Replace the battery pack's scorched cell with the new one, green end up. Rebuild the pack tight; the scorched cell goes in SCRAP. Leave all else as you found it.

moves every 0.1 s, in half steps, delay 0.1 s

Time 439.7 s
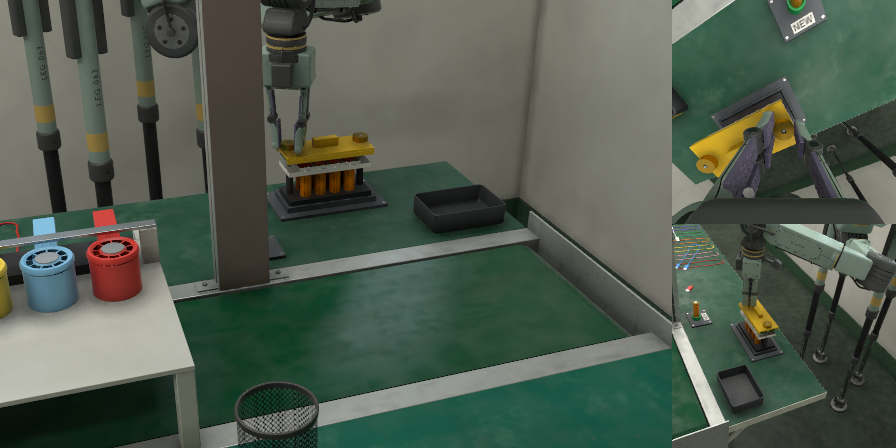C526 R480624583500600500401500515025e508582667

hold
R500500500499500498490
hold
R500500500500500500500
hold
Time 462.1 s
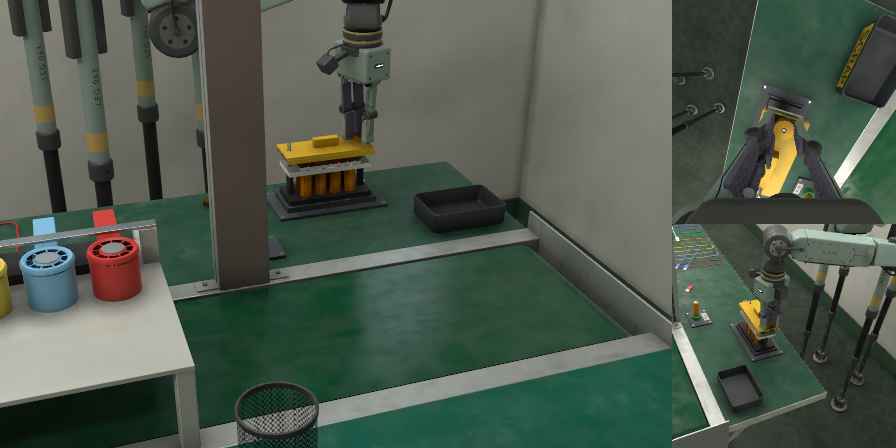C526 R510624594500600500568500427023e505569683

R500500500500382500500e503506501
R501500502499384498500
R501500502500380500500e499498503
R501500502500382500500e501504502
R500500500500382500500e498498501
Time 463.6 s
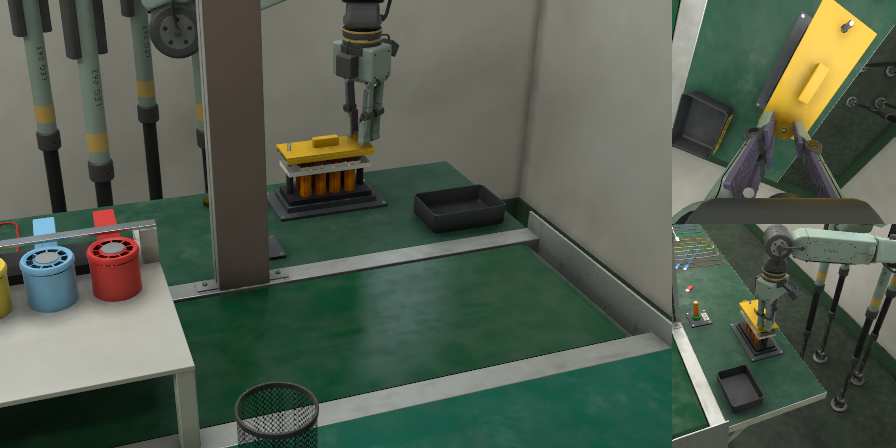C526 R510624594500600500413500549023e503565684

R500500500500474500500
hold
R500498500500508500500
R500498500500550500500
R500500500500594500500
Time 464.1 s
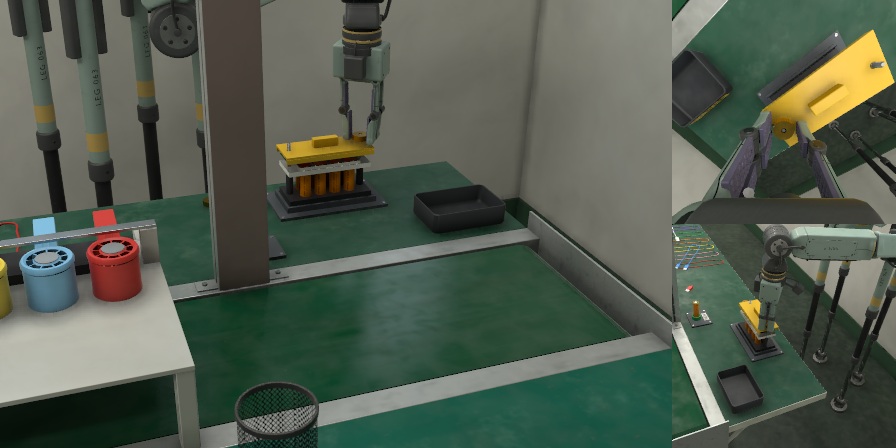C526 R510624594500600500405500532031e503564684

R500502500500614500500
R500500500500618500500e515540497
R501500502502618499500
R503502501502618499500
R500500500500616500500
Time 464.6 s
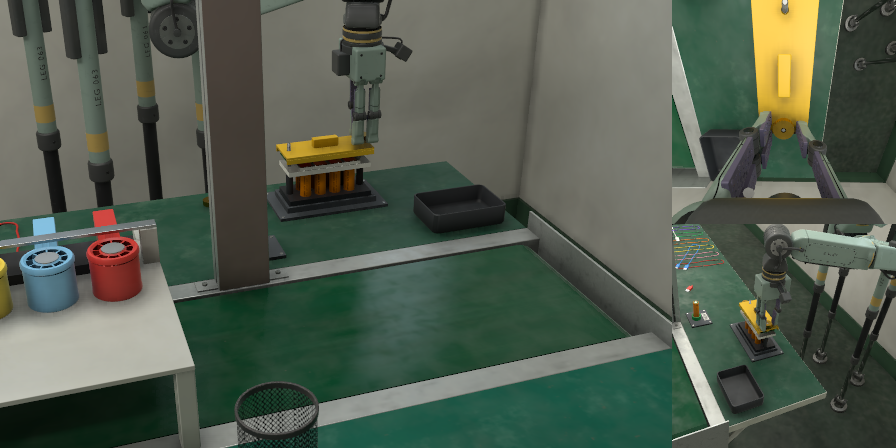C526 R510624594500600500487500599031e507574683

R500500500500620500500
R500500500500616500500
R502500499500616500500
R502500499500616500500e500498500
R500502500500618500500
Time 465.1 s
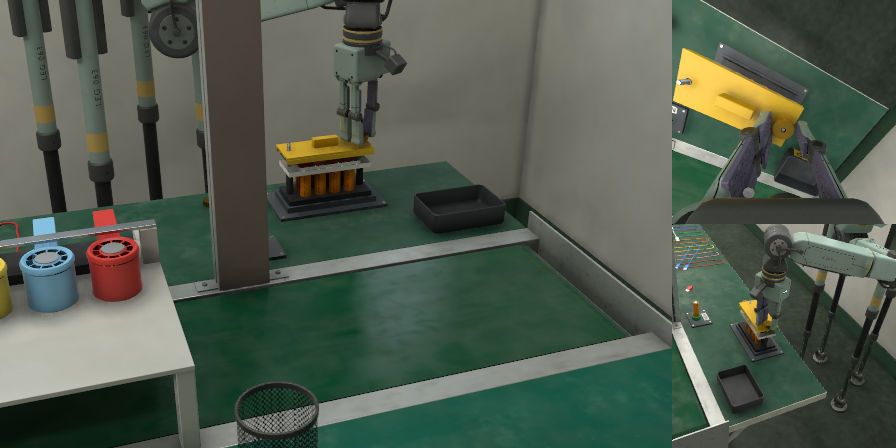C526 R510624594500600500584500555031e508579683

R500500500500618500500
R499500498500620500500e498494501
R501500497500616500500
R500498500500620500500
R500502500500616500500e498494501
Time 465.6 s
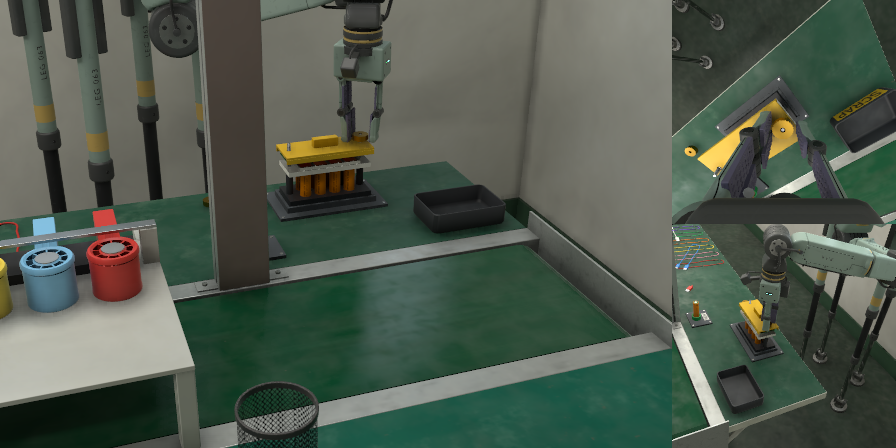C526 R510624594500600500591500459031e508579682

R500502500500618500500
R498498501500620500500
R499500498500620500500e498494501
R499500498500618500500e497486502
R498498501500620500500
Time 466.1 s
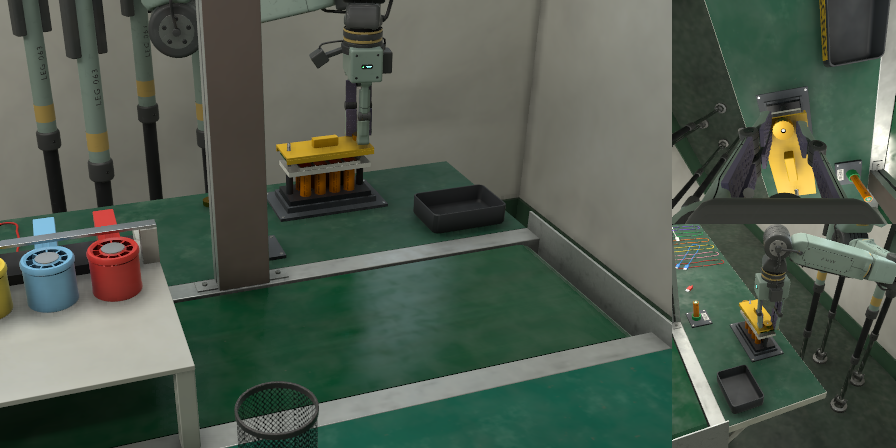C526 R510624593500600500493500400031e508579682

R500500500500620500500e499500503
R500502500500616500500e498492504
R498500501500618500500
R498500501500610500485
R500502500500568500500
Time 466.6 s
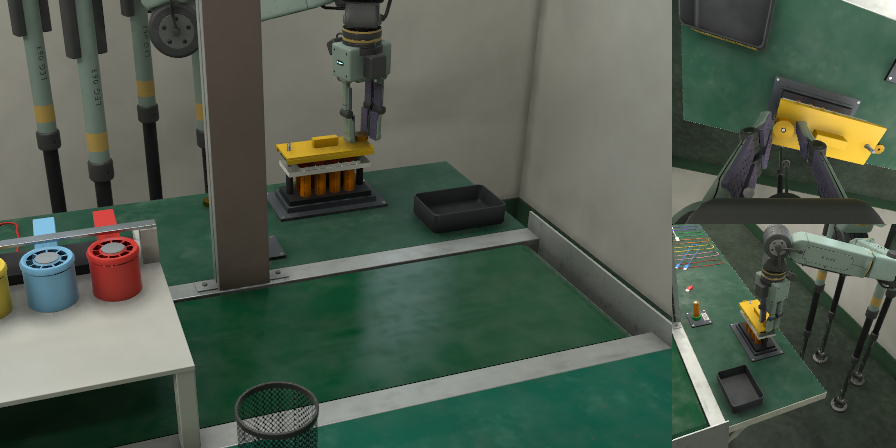C526 R509624594500600500407500462031e509581682

hold
R500498500500504500500
hold
hold
hold
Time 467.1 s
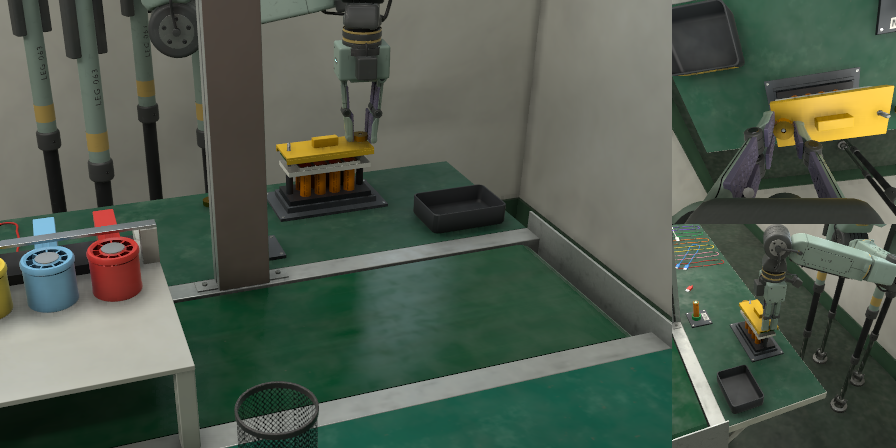C526 R510624594500600500402500482024e509582682

hold
hold
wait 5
R500496500500450500500
R500496500500400500500
R500496500500384500500
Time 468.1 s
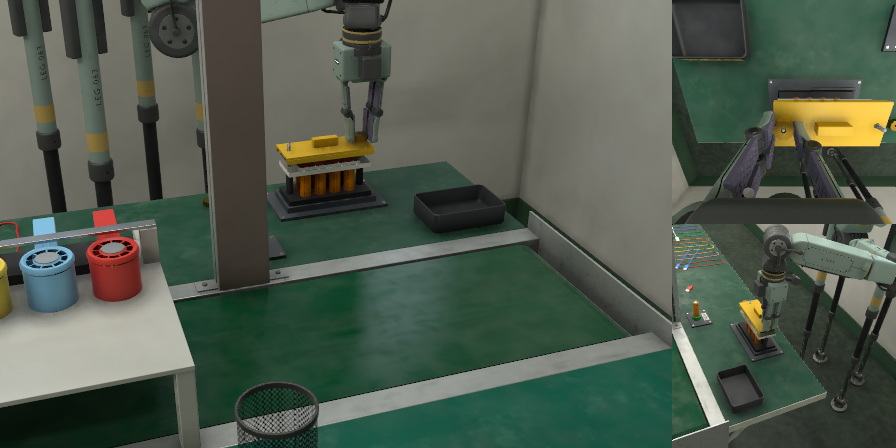C526 R510624594500600500415500447023e509580682

R500498500500384500500
R502498499500384500500
R502496499500382500500e489466502
R501496502500380500500
R501496502500380500500
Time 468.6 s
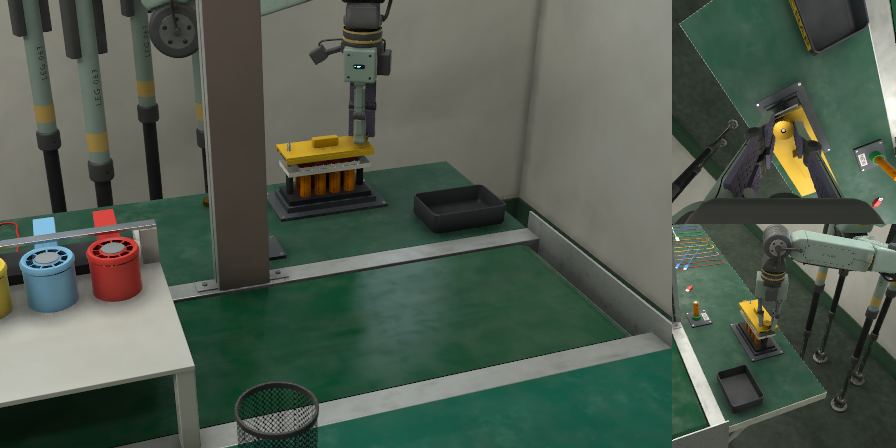C526 R510624594500600500509500400023e506572683

R500498500500382500500e492478503
R500496500500382500500e497492499
R500498500500380500500e498496501
R500498500500382500500e502504499
R500498500500384500500
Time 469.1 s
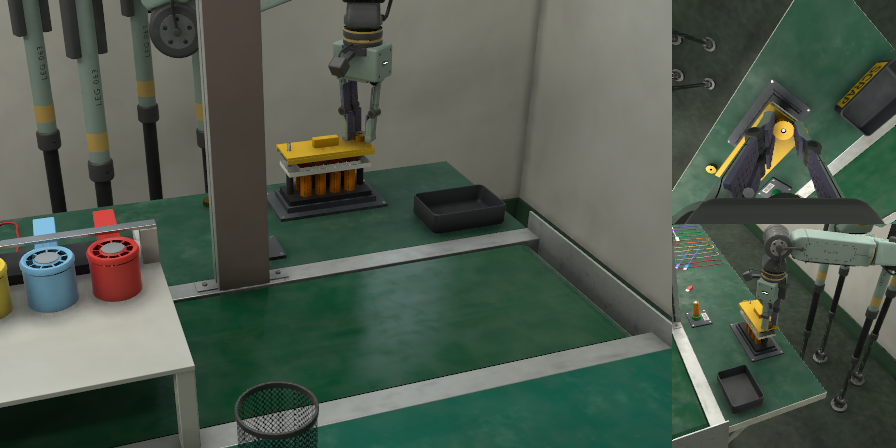C526 R510624594500600500593500464023e505570684

R500498500500382500500e500502500
R499496503500380500500e500502500
R499496503500384500500e501504502
R498496501500382500500e500500500
R500498500500380500500e500498500
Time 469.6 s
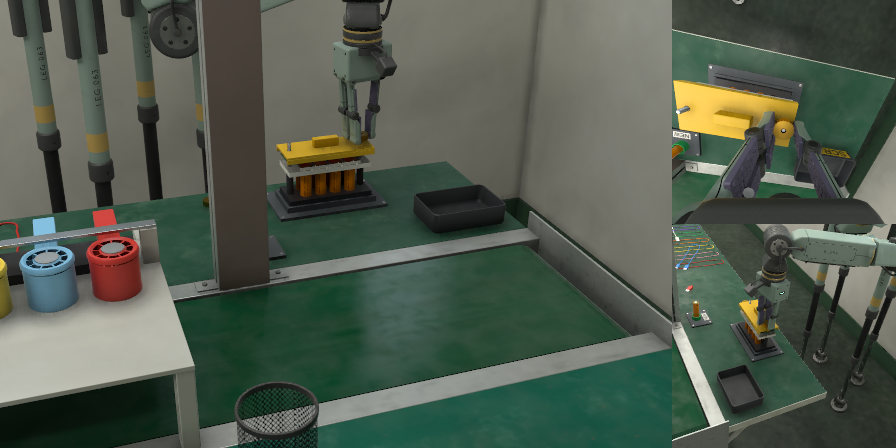C526 R510624594500600500574500568023e505570684

R500498500500380500500e502502499
R500498500500382500500
R500496500500380500500e498498501
R498496501500380500500e500500500
R500496500500382500500e500500500
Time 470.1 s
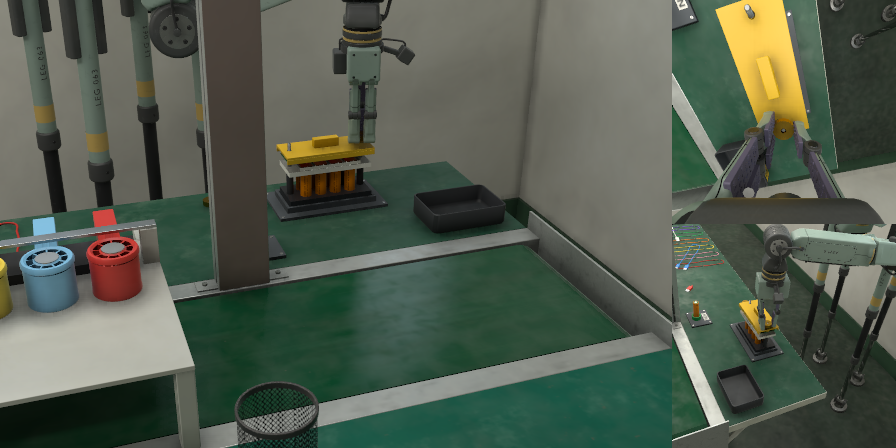C526 R510624594500600500472500596023e505569684

R500496500500380500500e500500500
R500496500500382500500
R500498500500392500510
R498496501500432500508
R498498501500476500500
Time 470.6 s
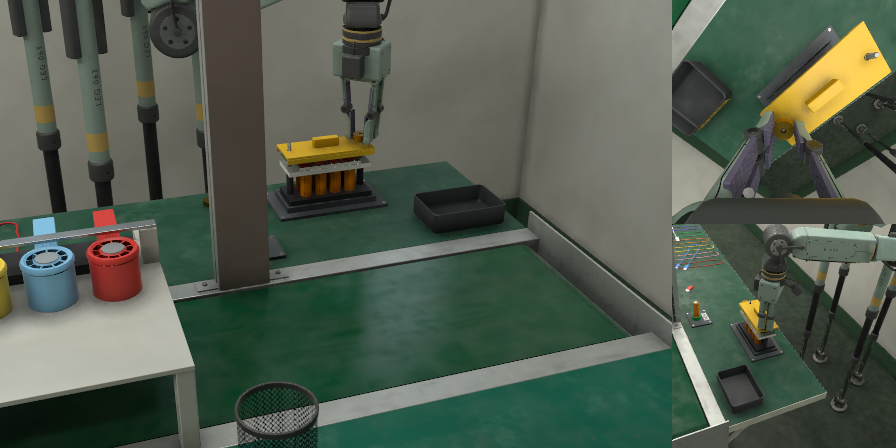C526 R510624594500600500406500534027e504566684

hold
R500502500500508500500
R501500502500550500500e510522501
R501500502500594500500
R500502500500614500500
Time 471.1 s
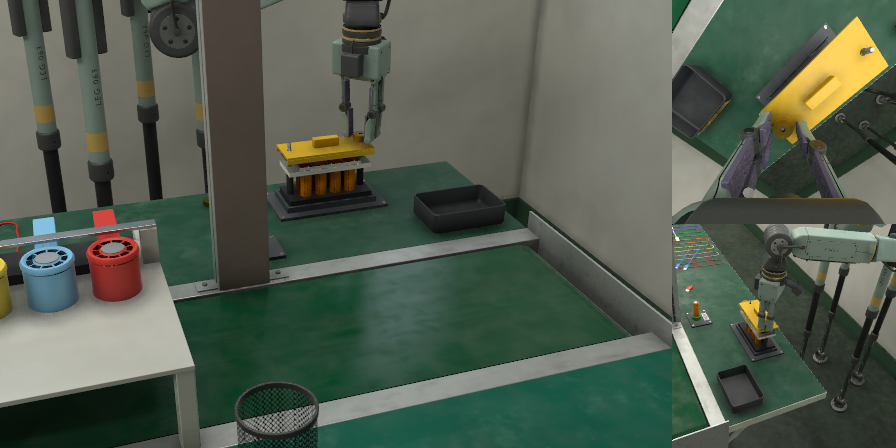C526 R510623594500600500421500561031e505569684

R500500500500618500500
R500500500502620499500
R502500499500620500500
R502500499500618500500
R500500500500618500500e508532495
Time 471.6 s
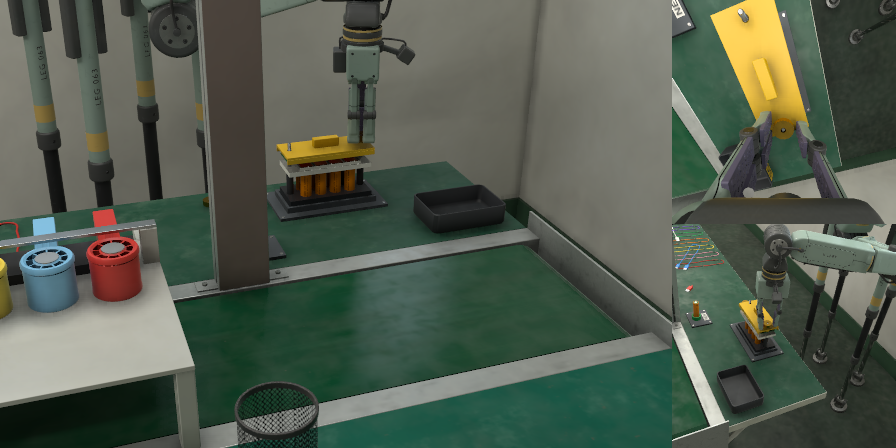C526 R510624594500600500509500600031e507575683

R500500500500618500500
R500500500500618500500e500500500
R502500499500616500500
R500500500500616500500
R500502500500616500500e498492501
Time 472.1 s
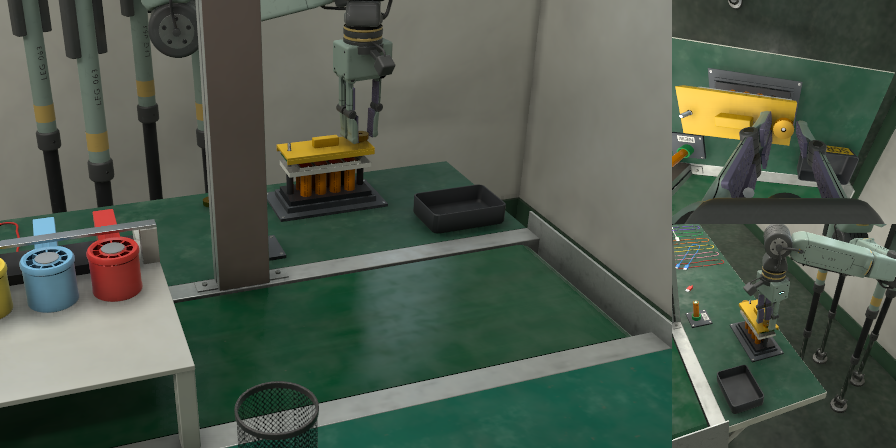C526 R510623594500600500593500535031e508579682

R500500500499618498500
R500498500499618498500e500502500
R502502499500618500500e497490499
R501500497500620500500
R497498499500618500500
